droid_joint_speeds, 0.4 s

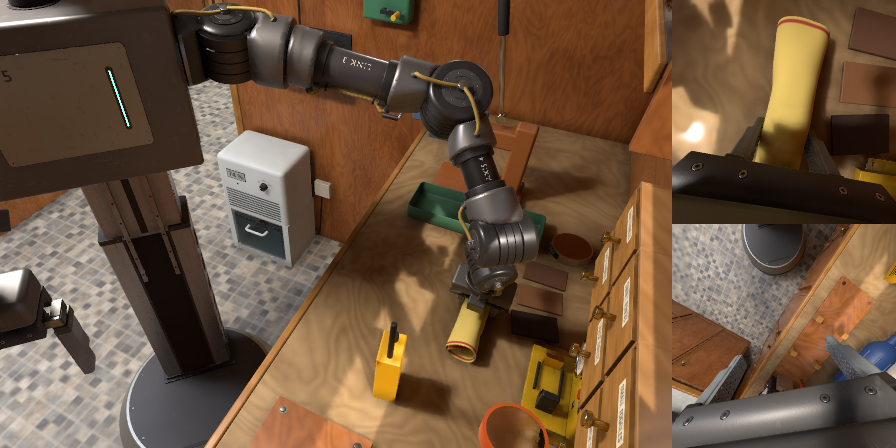R joints 137 -5 -137 93 -35 44 -170, 526 -38 369, 0 0 -100, 0 100 0, 110. L joints 76 62 -115 71 -69 -6 56, 387 644 22, -23 25 -94, 73 69 0, 54. Torso joints 887. Camera 844 186 785, -70 23 -68, 32 95 -1

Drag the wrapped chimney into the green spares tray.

[0.00, 0.00, 0.00, 0.00, 0.00, 0.00, 0.00, 0.00, 0.05, 0.03, 0.01, 0.05, -0.06, -0.01, 0.01, 0.60, 0.000]
